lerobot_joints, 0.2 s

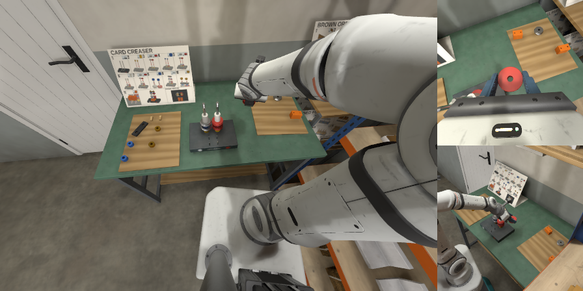R joints -18 -8 135 -47 23 -116, 487 73 237, 63 -9 -77, -13 -99 1, 52. Torso joints 449. Base. Camera -8 156 646, 53 5 -85, 9 -100 0
{"j1.pos": -18.1, "j2.pos": -7.9, "j3.pos": 134.9, "j4.pos": -46.8, "j5.pos": 23.0, "j6.pos": -115.7, "grip.pos": 48, "t1.pos": 449.4, "forward.pos": 0.0, "left.pos": 0.0, "turn_left.pos": 0.0}

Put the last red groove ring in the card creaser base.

{"j1.pos": -24.8, "j2.pos": -8.5, "j3.pos": 133.0, "j4.pos": -42.7, "j5.pos": 24.8, "j6.pos": -119.9, "grip.pos": 39, "t1.pos": 449.3, "forward.pos": -0.1, "left.pos": 0.0, "turn_left.pos": 0.0}
